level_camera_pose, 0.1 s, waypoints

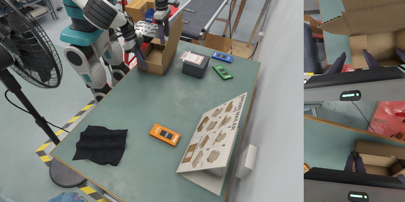R -35 632 803, 40 90 -17, 40 0 92, 9. L 77 575 993, 14 99 -3, -39 3 -92, 70. Base. Camera 1390, 0 75 66, 100 0 0
R491658451540590483540500592009 L519644498514599497461503408070 B500500500

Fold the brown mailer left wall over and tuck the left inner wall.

R491659451539590483540500592000 L519648497513599495461500408070
